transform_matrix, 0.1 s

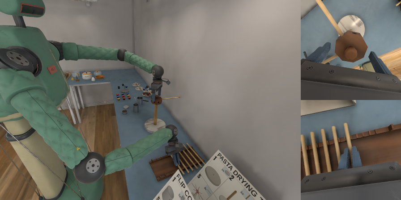R 853 -427 25, 9 -52 -85, -99 -16 0, 9. L 817 -15 299, 0 0 -100, -63 -78 0, 106. Base. Camera 534 -930 789, 22 85 -48, 97 -23 3
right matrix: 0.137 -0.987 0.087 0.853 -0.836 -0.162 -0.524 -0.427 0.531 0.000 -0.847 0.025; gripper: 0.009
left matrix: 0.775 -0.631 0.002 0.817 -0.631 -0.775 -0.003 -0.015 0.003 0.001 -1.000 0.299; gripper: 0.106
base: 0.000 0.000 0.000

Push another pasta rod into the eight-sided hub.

right matrix: 0.137 -0.987 0.087 0.853 -0.836 -0.162 -0.524 -0.427 0.532 0.000 -0.847 0.036; gripper: 0.000
left matrix: 0.775 -0.631 0.003 0.817 -0.631 -0.775 -0.003 -0.015 0.004 0.001 -1.000 0.299
